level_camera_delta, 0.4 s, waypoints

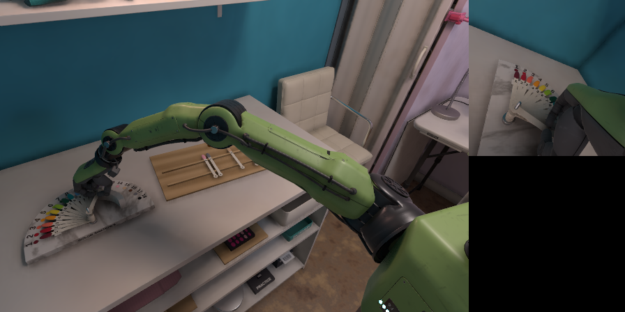R -371 606 526, 0 100 0, -100 0 -6, 0, tips 18 34 106, 19 55 108, 7 43 70, -10 40 63. Base. Camera 659, 3 64 77, 100 -4 0

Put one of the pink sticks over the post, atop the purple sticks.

R501506500499501501500t500500499i500499499m500500500r500500500 B500500500
